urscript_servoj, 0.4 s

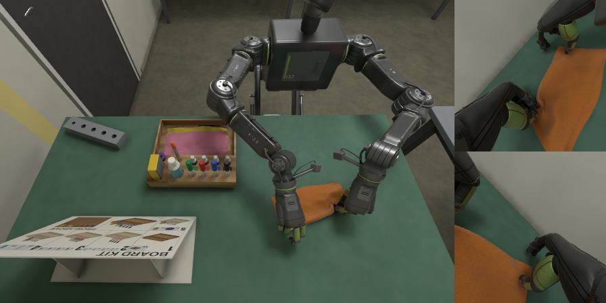R joints 100 24 -107 68 64 -42 48, 713 -115 25, 26 0 -96, 94 21 26, 50, tips 15 15 124, 24 80 125, 6 80 125, -10 41 66, -22 39 60. L joints 91 19 -82 66 -107 68 -149, 643 64 22, -7 -1 -100, -95 30 7, 0, tips 19 -42 123, 25 -54 126, 5 -42 123, -10 -43 56, -22 -42 51. Torso joints 216. Base. Camera 872 -295 760, -51 -2 -86, -1 100 -2
servoj([1.7515, 0.4166, -1.8592, 1.1840, 1.1198, -0.7364, 0.8451]) # right
rq_move(121) # right
set_thumb([0.015, 0.015, 0.124]) # right
set_index([0.024, 0.080, 0.125]) # right
set_middle([0.006, 0.080, 0.125]) # right
set_ring([-0.010, 0.041, 0.066]) # right
set_little([-0.022, 0.039, 0.060]) # right
servoj([1.5955, 0.3380, -1.4356, 1.1444, -1.8731, 1.1938, -2.6002]) # left
rq_move(255) # left
set_thumb([0.019, -0.042, 0.123]) # left
set_index([0.025, -0.054, 0.126]) # left
set_middle([0.005, -0.042, 0.123]) # left
set_ring([-0.010, -0.043, 0.056]) # left
set_little([-0.022, -0.042, 0.051]) # left
set_torso([0.216])
set_base([0.000, 0.000, 0.0000])

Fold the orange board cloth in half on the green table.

servoj([1.7747, 0.4115, -1.8706, 1.1880, 1.1621, -0.7449, 0.8263]) # right
rq_move(102) # right
set_thumb([0.015, 0.010, 0.124]) # right
set_index([0.024, 0.082, 0.125]) # right
set_middle([0.006, 0.082, 0.125]) # right
set_little([-0.021, 0.039, 0.059]) # right
servoj([1.6090, 0.3331, -1.4320, 1.1328, -1.8735, 1.1975, -2.5994]) # left
rq_move(114) # left
set_thumb([0.015, -0.008, 0.124]) # left
set_index([0.023, -0.078, 0.125]) # left
set_middle([0.006, -0.079, 0.125]) # left
set_ring([-0.010, -0.041, 0.062]) # left
set_little([-0.022, -0.039, 0.059]) # left
